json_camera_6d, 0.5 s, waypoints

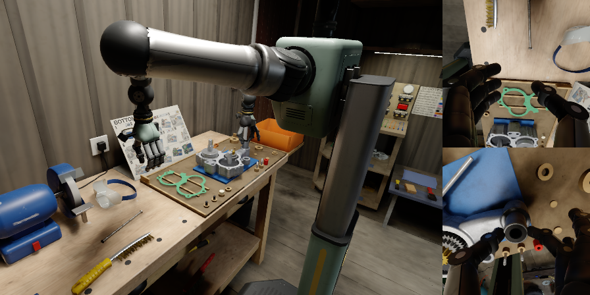R 134 -40 1358, -2 92 39, 79 -23 57, 29, tips 0 -25 145, 23 78 145, 0 22 146, -23 77 145. L -253 50 854, -4 92 40, -79 -27 55, 42, tips 0 31 144, 23 -30 146, 0 -29 146, -23 -29 146. Base. Camera 632, 4 -91 -40
{"right": {"position": [0.134, -0.040, 1.358], "rotation": [-0.614, -0.322, 0.720, 0.789, -0.227, 0.571], "gripper": 0.029, "thumb": [0.000, -0.025, 0.145], "index": [0.023, 0.078, 0.145], "middle": [0.000, 0.022, 0.146], "ring": [-0.023, 0.077, 0.145]}, "left": {"position": [-0.253, 0.050, 0.854], "rotation": [-0.609, 0.296, -0.736, -0.792, -0.271, 0.547], "gripper": 0.042, "thumb": [0.000, 0.031, 0.144], "index": [0.023, -0.030, 0.146], "middle": [0.000, -0.029, 0.146], "ring": [-0.023, -0.029, 0.146]}, "base": [0.000, 0.000, 0.000]}

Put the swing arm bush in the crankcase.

{"right": {"position": [0.134, -0.028, 1.363], "rotation": [-0.620, -0.335, 0.710, 0.784, -0.228, 0.577], "gripper": 0.015, "thumb": [0.000, -0.006, 0.138], "index": [0.023, 0.078, 0.145], "middle": [0.000, -0.006, 0.134], "ring": [-0.023, 0.077, 0.146]}, "left": {"position": [-0.253, 0.050, 0.853], "rotation": [-0.609, 0.296, -0.736, -0.792, -0.270, 0.547], "gripper": 0.042, "thumb": [0.000, 0.031, 0.144], "index": [0.023, -0.029, 0.146], "middle": [0.000, -0.029, 0.146], "ring": [-0.023, -0.029, 0.146]}, "base": [0.000, 0.000, 0.000]}
